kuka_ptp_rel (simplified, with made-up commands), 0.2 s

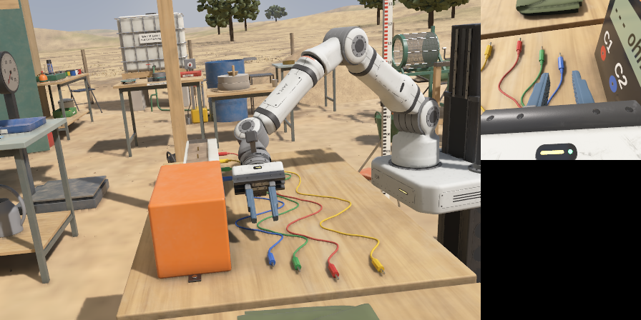R joints -22 48 77 -107 -48 -107, 688 426 68, 13 81 -57, 99 -17 -2, 33. Torso joints 370. Camera 898 1251 431, -19 -94 -27, -97 22 -8

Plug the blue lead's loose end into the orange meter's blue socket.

PTP_REL {A1 -0.28, A2 1.20, A3 -1.38, A4 0.65, A5 -0.60, A6 -0.93}
